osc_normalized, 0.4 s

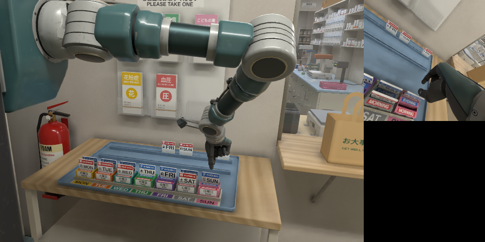R 423 -401 112, 7 0 -100, 99 -15 7, 5, tips 15 32 124, 16 61 126, 6 44 69, -10 41 61, -22 40 55. Base. Camera -476 -450 527, 94 17 -28, 19 -98 3

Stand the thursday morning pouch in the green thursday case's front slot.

[0.565, -0.059, 0.033, 0.004, 0.034, 0.014, 0.86, 0.000, 0.000, 0.000, 0.000, 0.000, 0.000, 0.000, 0.001, 0.011, 0.001, 0.003, 0.021, 0.000, -0.003, 0.020, 0.000, 0.000, 0.000]
